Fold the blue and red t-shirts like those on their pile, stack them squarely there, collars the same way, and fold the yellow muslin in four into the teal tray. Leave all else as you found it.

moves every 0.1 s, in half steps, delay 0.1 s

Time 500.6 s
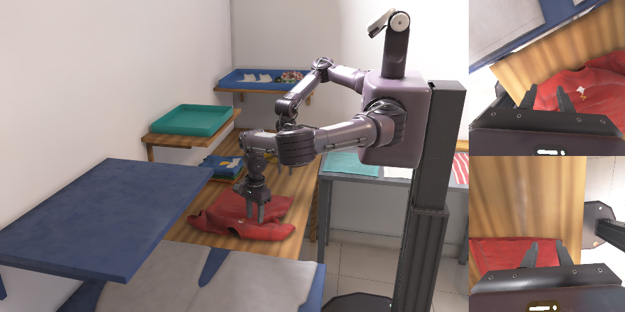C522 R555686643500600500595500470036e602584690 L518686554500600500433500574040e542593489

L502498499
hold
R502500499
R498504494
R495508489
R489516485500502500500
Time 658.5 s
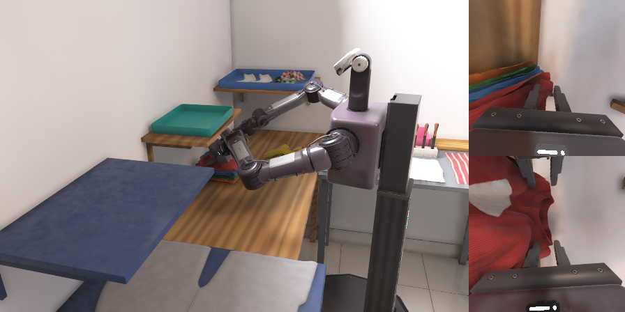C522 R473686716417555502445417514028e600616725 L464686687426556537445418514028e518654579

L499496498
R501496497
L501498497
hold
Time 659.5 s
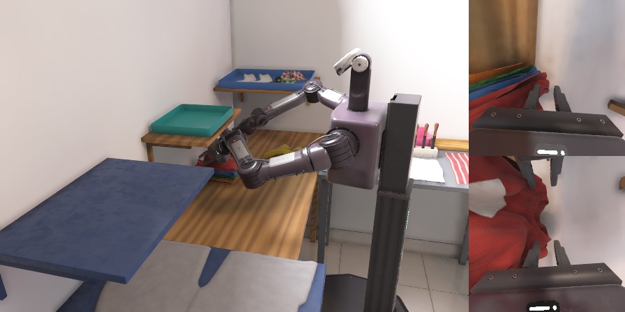C522 R471685716416555502446417514028e599616724 L462685687425555537446417513028e518653580

R492488502501502506500 L492488502501502506500
R502482499501502506500 L500480500502502508500
R508476498501502506500 L506476499504502507500
R512474498502502508500 L509476495503502505500
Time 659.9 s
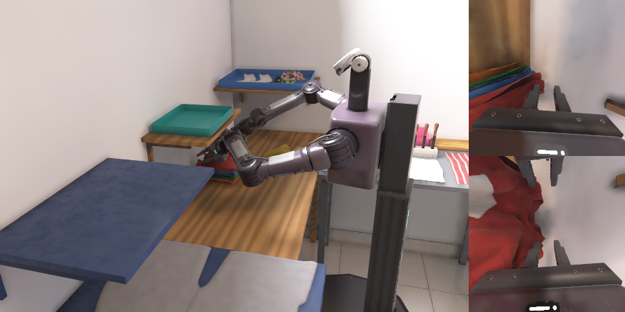C522 R469683717414552503449415514028e599616724 L460683688423552538450415514028e517651579

R513480495 L512482496500502504500
R515488494501502502500 L512488496
R518492495 L515492494
R521494493 L520492494
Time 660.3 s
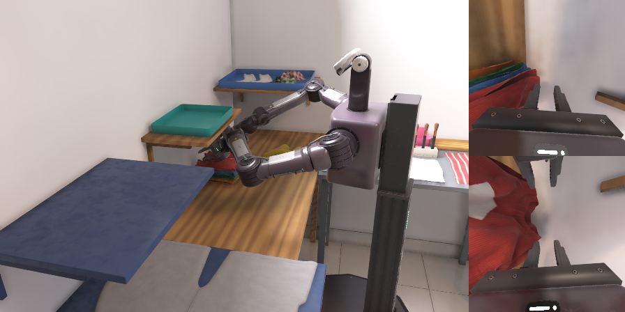C522 R472679717413549505452413514028e602615726 L462679688422549540453413514028e517651578

R523494492 L523492492501500502500
R526494493501502502500e512492505 L525494491501502502500
R529494491 L527496490
R530494489 L529496491
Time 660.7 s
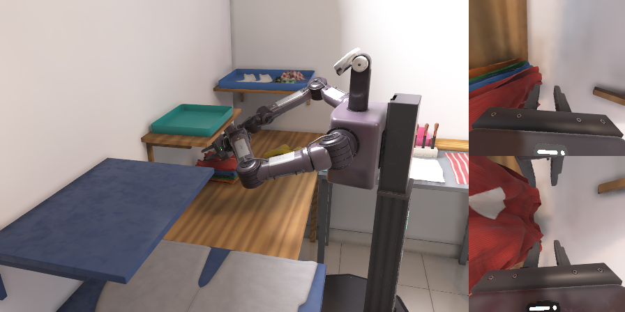C522 R477679716413548506453413514028e606613728 L466678687422548540453413514028e517651576

R529498491 L529498491
R526498493 L527498490501500502500
R520498491 L520498491
R515498494 L515498494
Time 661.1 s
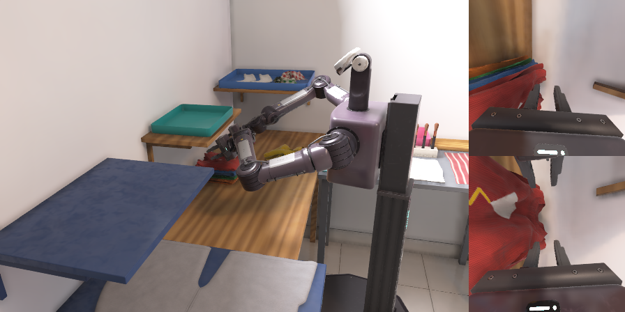C522 R483678714412548506453413514028e611612730 L472678685422548541454412514028e517653574

R507498496 L510498497
R503498496501500502500
hold
hold
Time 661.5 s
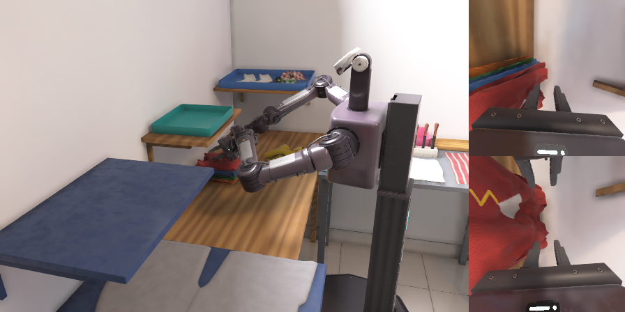C522 R485678713412547506454412514028e612612730 L474678685422547541454412514028e517654574

hold
Le490472507
Le483448511
Le485438515
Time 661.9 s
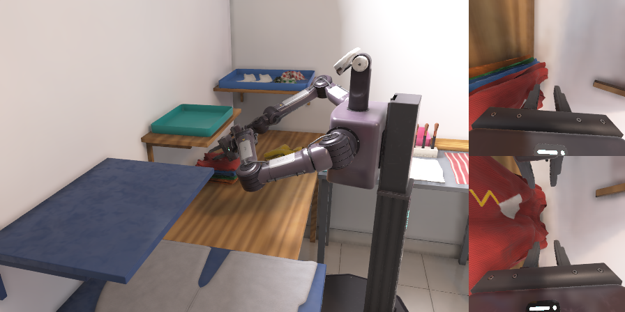C522 R485678713412547506454412514028e612612730 L475678685422547541454412514028e517652574

Le489438517
Le490434519
Le498434522
Le499430523
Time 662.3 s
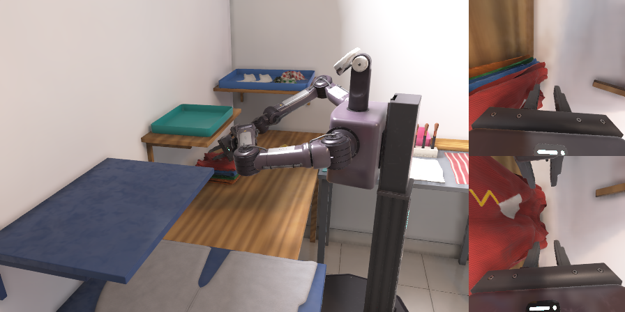C522 R485678713412547506454412514028e612612730 L475678685422547541454412514028e514638577

Le507428526
Le511428528
Le516430530
Le520432530
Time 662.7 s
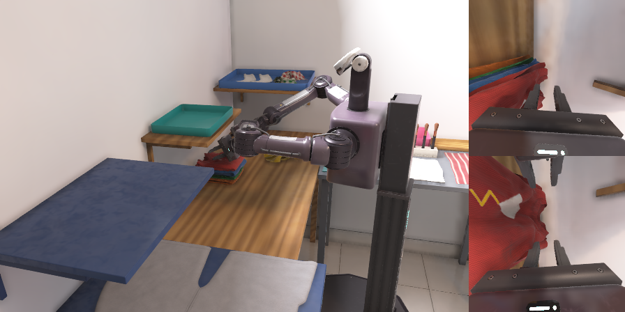C522 R485678713412547506454412514028e612612730 L474678685422547541454412514028e516618584

Le527432533
Le532434539
L504496495e532444535
L512496493e519470519
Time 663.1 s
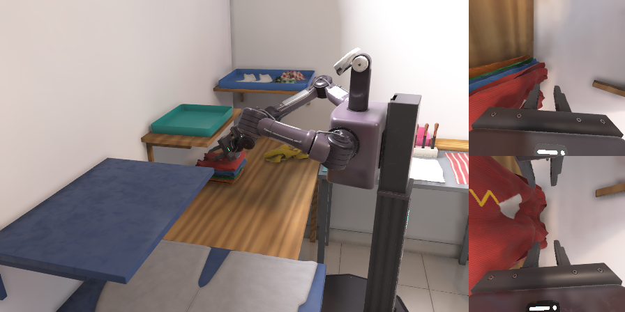C522 R485678713412547506454412514028e612612730 L474678685422547541454412514028e522604591

L521496489501498497500e506492506
L534498482502496495500
L542494477503494496500
L549492474501494497500
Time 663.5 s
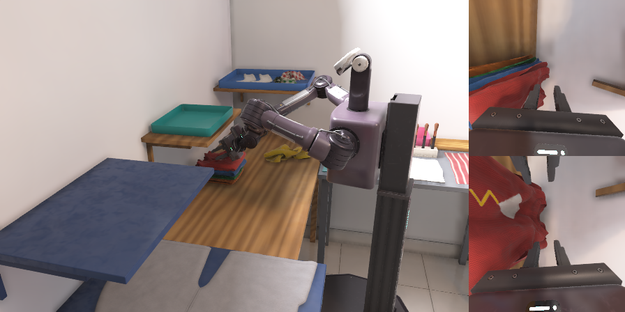C522 R485678713412547506454412514028e612612730 L479677683422548540452413512028e523602591

L555492471502492495500e503498505
L553492467502492495500e506492506
L550492467503492496500e511484508
L547492466503492496500e511482508
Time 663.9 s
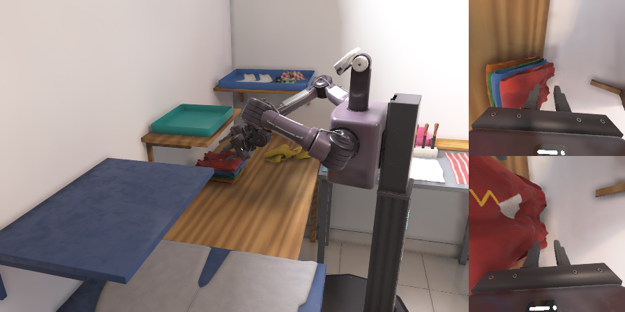C522 R485678713412547506454412514028e612612730 L490676677422551537449415509028e523600591

L547490464500494496500e515474508
L545490460498496492500e522464502
L544492459495498491500e526456498
L541492458493498490500e528450492
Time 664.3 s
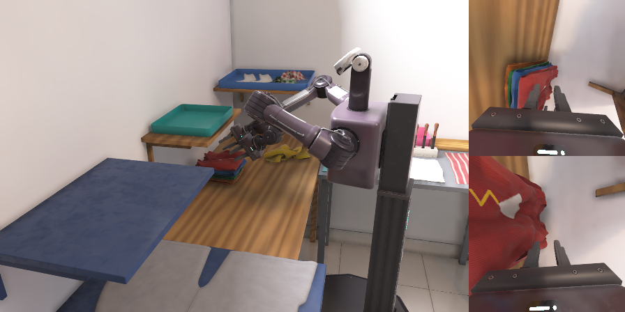C522 R485678713412547506454412514028e612612730 L500674669423553534445417506028e527594592

L539490454493500490500e528450485
L536490452492500489500e523454474
L534490448493500488500e522456468
L532490445493502488500e514466458
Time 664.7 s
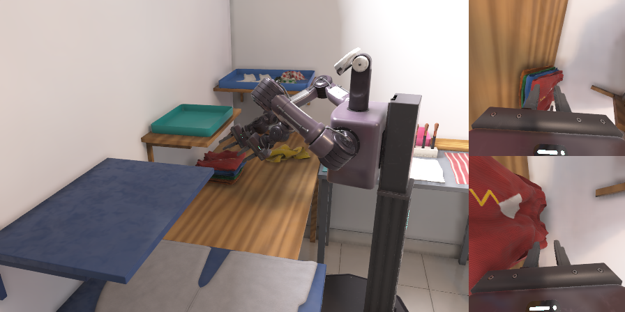C522 R485678713412547506454412514028e612612730 L508672660427561530439421510028e533583588

L529490444493502490500
L525490448493502490500
L519490456494500492500
L515492465497500495500
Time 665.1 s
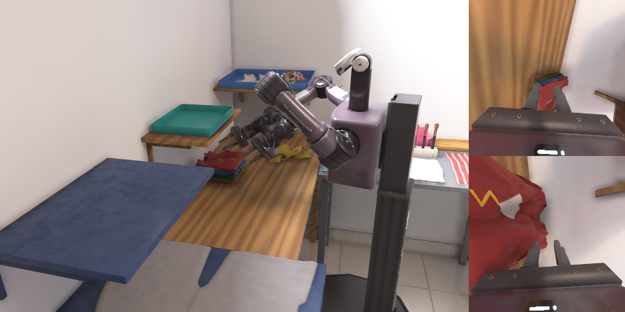C522 R485678713412547506454412514028e612612730 L515670648432568528433427515028e535577579

L510494476498500496500
L505498488
hold
hold
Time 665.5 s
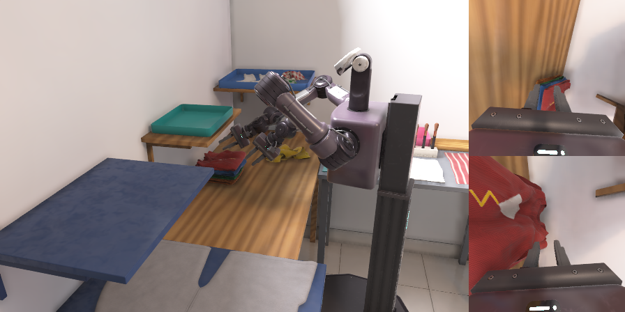C522 R485678713412547506454412514028e612612730 L517669643434571527431430517028e535576574

hold
R502498499497504499512
R504496500493506499500
R504496500489508501500
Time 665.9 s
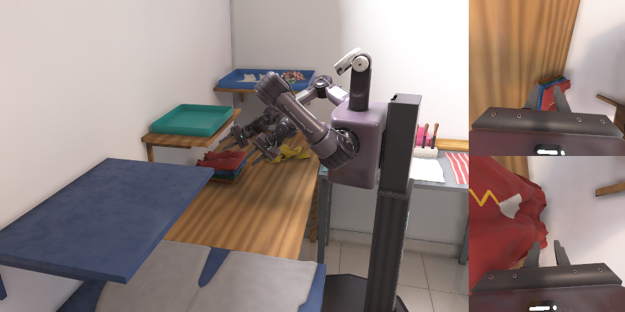C522 R485678714412548507454413515028e612612730 L517670643434571527431430517028e535576574

R505496502485512501500
R505496504482516500500
R505498504479518500500
R506498503479518500500
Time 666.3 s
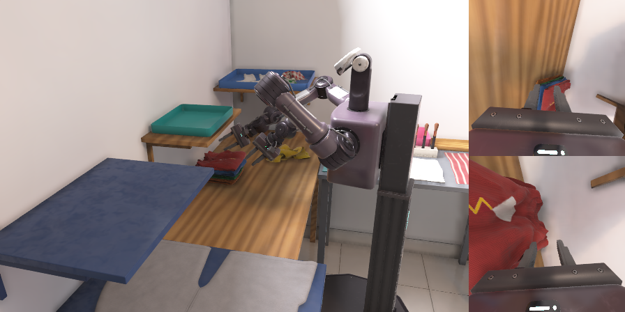C522 R485677714413548509456415528040e613613731 L517669643434571527431430517028e535576574

R506496503480518501500
R507496501480518501500
R506498499479518500500
R504498500479518500500
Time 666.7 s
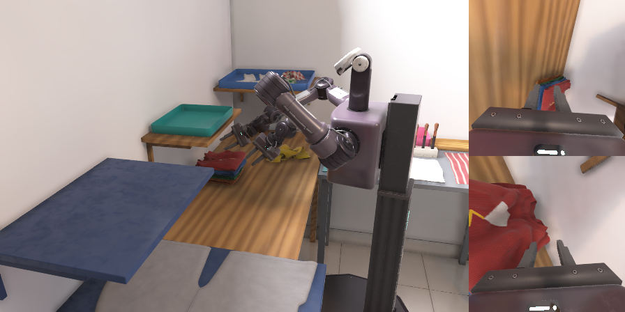C522 R486677715414549513462421547040e613615731 L517670643434571527431430517028e535576574

R504498500479516500526
R504498500479516500500
R504498500479518502500
R505498497479516502500
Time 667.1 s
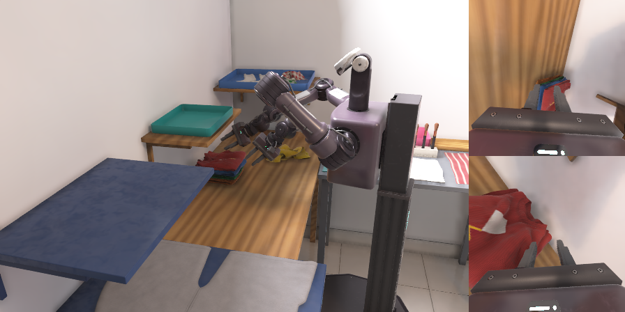C522 R487677716416552516469430564040e613616732 L517670643434571527431430517028e535576574

R504500495479516502500
R503498496477516503500e495502498
R502500495477514503500
R503498494479514502500
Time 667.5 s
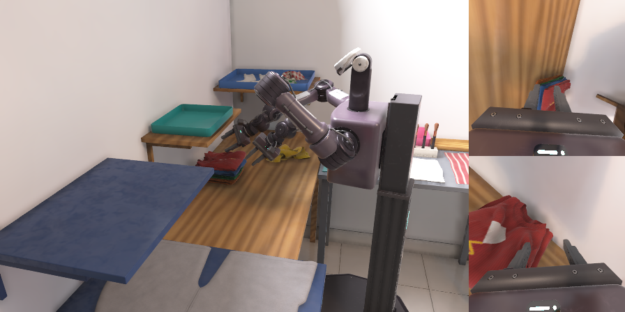C522 R488677716417553517479442579066e613617732 L517669643434571527431430517028e535576574

R504500495479516502500
R502498495479516502500
R502500495479516502500
R502500492477514503500
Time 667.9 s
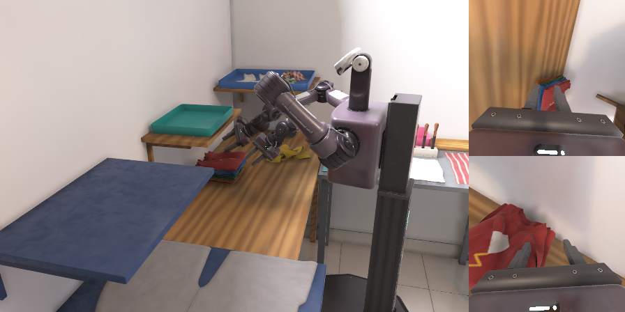C522 R488678715418555518490456589066e613619732 L517670643434571527431430517028e535576574

R502500492477514503500
R502498492479516502500
R502500490479516502500
R502502490479514502500
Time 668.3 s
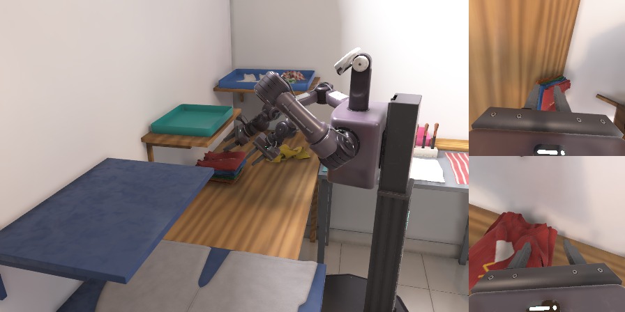C522 R488678714419556518502472596066e613621732 L517670643434571527431430517028e535576574

R501500488479514502500
R500500482480516501500
R498502474482518500500
R494502467484518499500
